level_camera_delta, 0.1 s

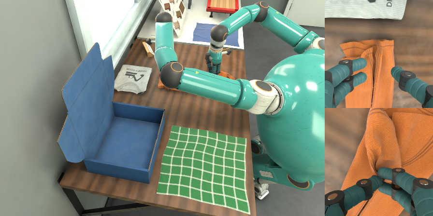R 256 747 973, 3 99 11, 34 10 -94, 0, tips 0 -4 141, 12 7 144, -12 6 144. L 20 697 1001, 3 98 18, 19 -18 97, 34, tips 0 26 146, 12 -25 147, -12 -25 147. Base. Camera 825, 1 72 70, 100 -1 0

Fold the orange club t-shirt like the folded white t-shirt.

R504496493502496499500t500522486i500480490m500482491 L500500500500500500501t500500500i500500500m500500500 B500500500
